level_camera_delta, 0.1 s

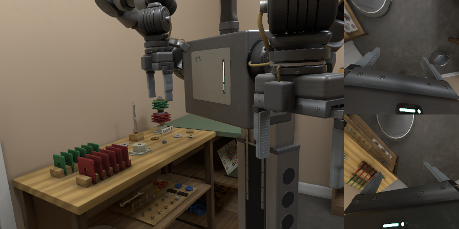R -42 91 783, 0 100 0, 45 0 -90, 110. L 162 145 351, 0 100 0, 45 0 -90, 110. Base. Camera 418, -1 19 98, 100 6 0

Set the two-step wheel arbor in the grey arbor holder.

R498500501500500500500 L497500501500500500500 B500500460
